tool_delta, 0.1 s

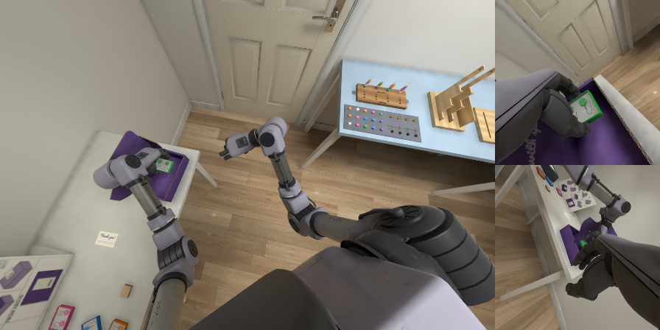R -65 640 263, -36 91 20, -87 -24 -44, 38, tips 16 20 124, 23 73 125, 5 73 125, -11 40 66, -27 38 59. L -367 680 228, 0 100 0, -27 0 -96, 51, tips 14 -13 124, 23 -79 126, 5 -79 125, -12 -43 55, -28 -40 51. Base. Camera 1583, 0 95 32, 100 0 0

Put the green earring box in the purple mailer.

R500500500t500500500i500500500r500500500l500500500 L498501521500500500485t501487499i499506499m500507499r500500500l500500500 B500500500
